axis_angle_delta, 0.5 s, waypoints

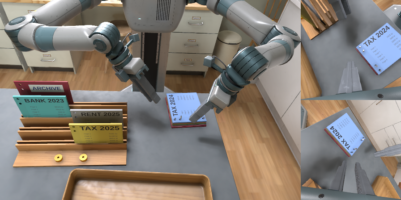R 608 -8 936, 12 58 -80, 68 54 49, 24. L 675 130 914, -7 -37 -93, -91 41 -10, 0. Base. Camera 1159 -49 1479, -71 4 -71, 1 100 5

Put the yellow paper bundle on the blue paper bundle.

right position: 7.0 -3.8 4.1; rotation: -0.75 0.27 -0.61 35.0; gripper: 2.1
left position: 0.0 0.1 0.0; gripper: 0.0
base: 0.0 -0.1 0.0
